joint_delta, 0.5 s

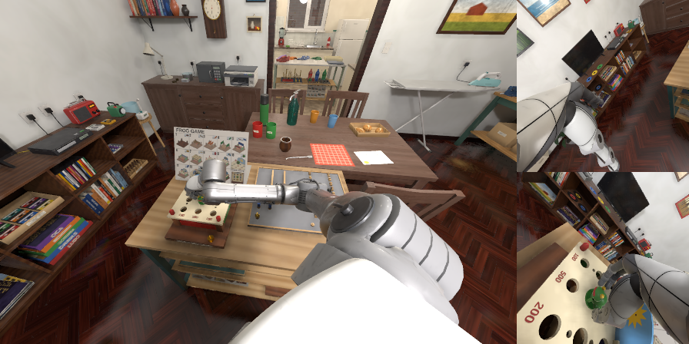R joints 29 40 -41 114 25 -72 21, 636 -195 135, 14 -19 -97, 84 55 2, 46, tips 14 20 134, 25 81 135, 7 83 135, -11 43 70. L joints 119 129 -87 133 -86 84 -137, 353 420 492, -1 0 -100, -97 -26 1, 104, tips 9 10 133, 25 -112 135, 6 -113 135, -11 -113 131. Torso joints 793. Base. Head -42 42. Camera 116 -55 719, 55 -50 -67, -67 -74 0

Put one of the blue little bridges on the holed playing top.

R507523519533532476499490t500504500i500495500m500495500r499501501 L500500500501500500500500 B500500500
